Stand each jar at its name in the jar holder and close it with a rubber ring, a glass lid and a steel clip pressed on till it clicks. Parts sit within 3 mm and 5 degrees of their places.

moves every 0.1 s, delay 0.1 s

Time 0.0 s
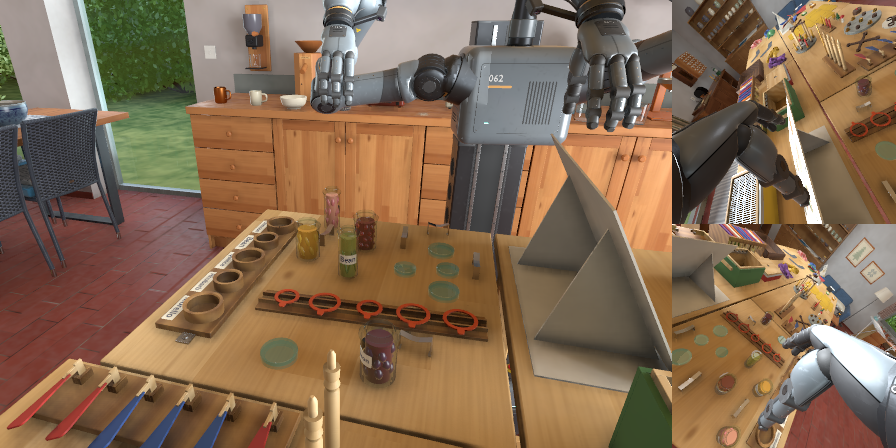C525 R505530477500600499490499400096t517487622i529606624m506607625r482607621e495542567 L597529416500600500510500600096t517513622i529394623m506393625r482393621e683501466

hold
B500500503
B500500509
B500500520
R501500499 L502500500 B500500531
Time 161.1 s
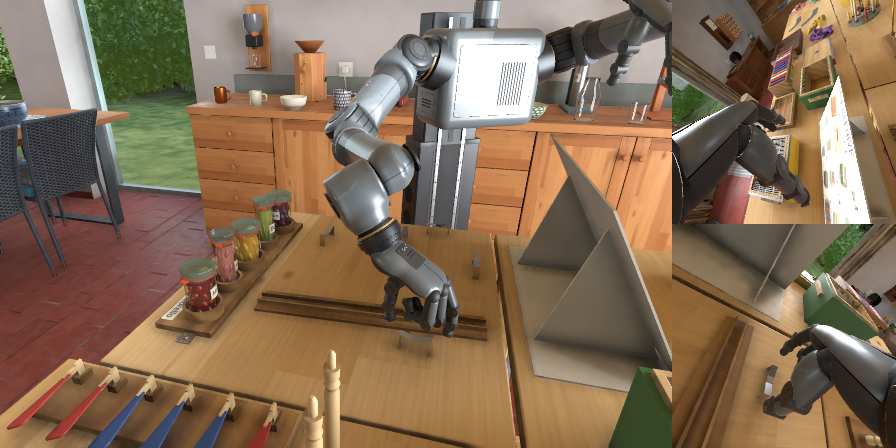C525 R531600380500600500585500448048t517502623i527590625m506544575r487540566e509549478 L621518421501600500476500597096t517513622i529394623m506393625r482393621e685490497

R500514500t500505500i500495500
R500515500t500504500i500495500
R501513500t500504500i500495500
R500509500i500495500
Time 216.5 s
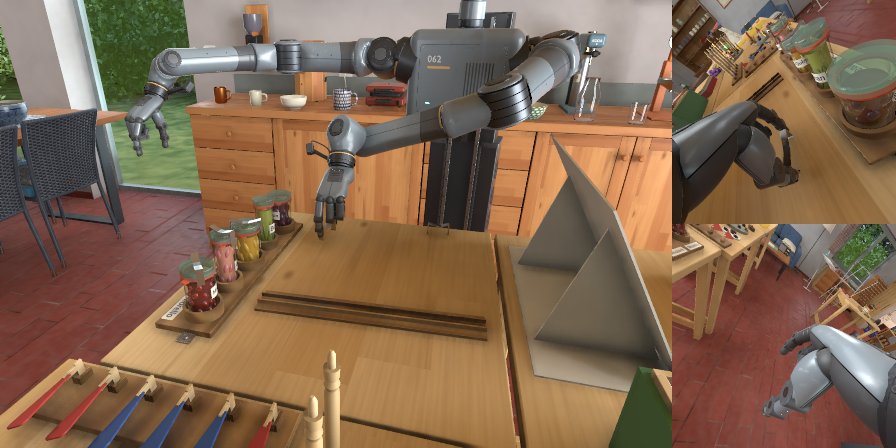C525 R373572540500600499449499414051t517500624i528592625m506544575r487540566e466518594 L496602477499600500525500597034t513487623i527417625m506456567r487460560e587532471

L488457503500517500500t511454485m500500497e503476492
L481461505500518500500m500499498r500499499
L475467508500519500500
L467476510500518500500
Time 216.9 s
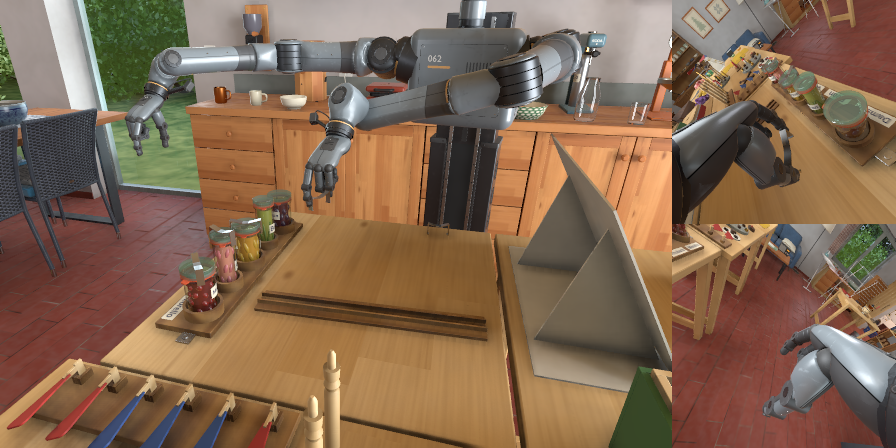C525 R373572540500600499449499414051t517500624i528592625m506544575r487540566e466518594 L491584478499600500548501588035t514487624i527417625m506456564r487459557e588522468

L461485512500518500500r500499499
L459493513500517500500
L462499512500514500500e478492525
L473505509500510501500e482489520
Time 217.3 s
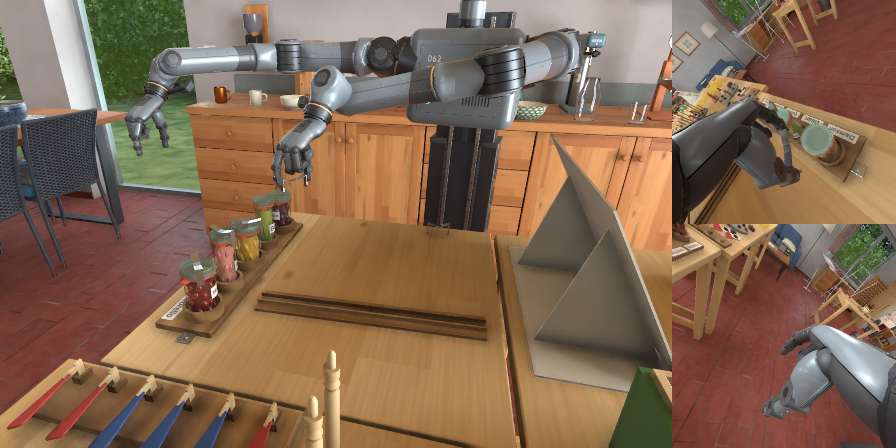C525 R373572540500600499449499414051t517500624i528592625m506544575r487540566e466518594 L475577483500600500570500572035t515487624i527417625m506455564r486458556e580520475

L485508505500506501500e489492513
L495507501t511454484e497497505
Le498499501
hold
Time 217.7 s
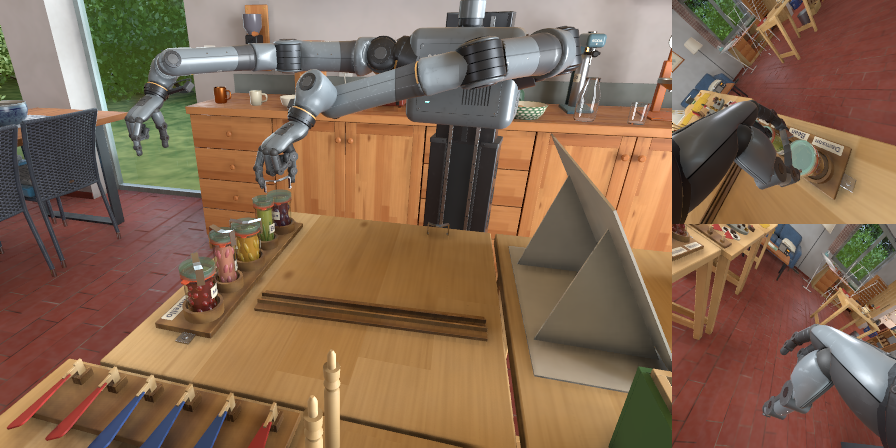C525 R373572540500600499449499414051t517500624i528592625m506544575r487540566e466518594 L467579486500600500577500564035t516487624i527416625m506455564r486457556e575516482

hold
hold
Lt506455485i496550482
hold
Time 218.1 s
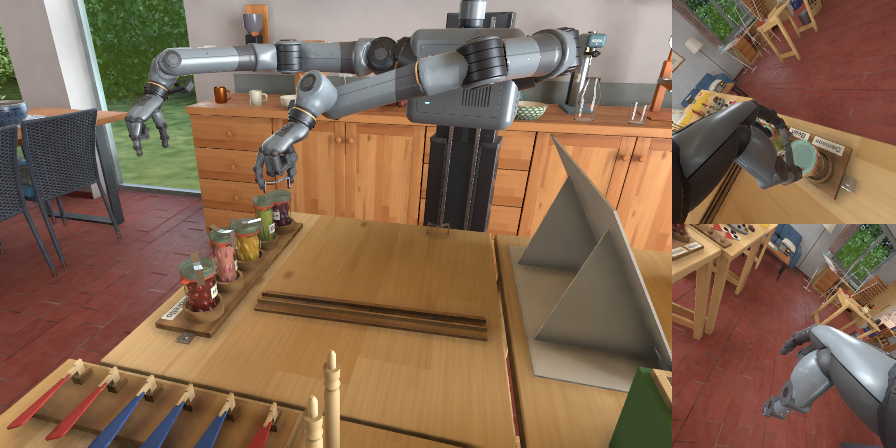C525 R373572540500600499449499414051t517500624i528592625m506544575r487540566e466518594 L467579486500600500577500564035t519487624i527415625m506455564r486457556e575516481

hold
hold
L503504501
L505508502501500501500e502498496
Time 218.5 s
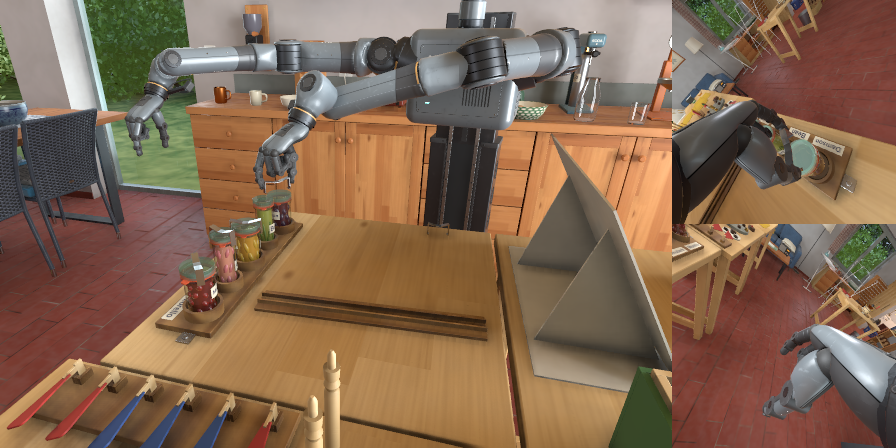C525 R373572540500600499449499414051t517500624i528592625m506544575r487540566e466518594 L468579486500600500577500564035t517486624i527415625m506455564r486457556e575516481

L503512502e500493500
L501514501
L500513501
L500509500
